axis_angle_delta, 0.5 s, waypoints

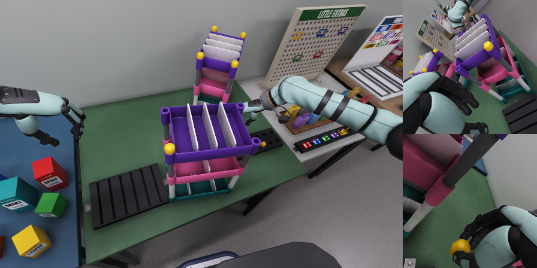R 551 -120 932, 0 1 -100, 46 89 1, 13, tips 15 28 103, 21 55 104, 5 54 103. L 402 338 1139, 0 0 -100, -42 91 0, 21, tips 13 -22 104, 18 -56 105, 3 -56 105. Base. Camera 154 175 1437, 58 -22 -79, -22 -97 11

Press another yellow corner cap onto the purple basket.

right position: 1.0 13.8 12.4; rotation: 0.33 -0.04 0.94 4.2; gripper: 0.0; thumb: 0.1 2.4 -1.1; index: -0.3 -1.3 -0.4; middle: 0.0 -1.3 -0.7
left position: 0.0 0.1 0.0; rotation: -0.43 -0.90 0.10 0.1; gripper: 2.1; thumb: 0.0 0.0 0.0; index: 0.0 0.0 0.0; middle: 0.0 0.0 0.0
base: 0.0 0.0 0.0
